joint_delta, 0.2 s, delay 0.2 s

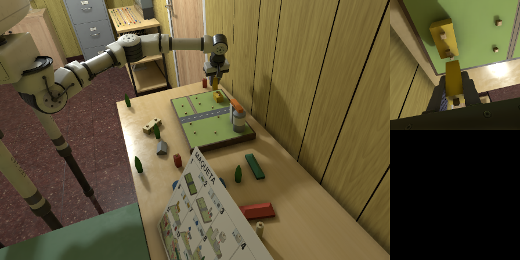R joints -45 97 103 53 95 90 75, 869 293 107, -5 33 -94, -99 -13 1, 23. Torso joints 607. Base. Camera 646 -781 686, 8 78 -62, 98 -16 -8

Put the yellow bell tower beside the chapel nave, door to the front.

R502487508498510484499477 B500500500
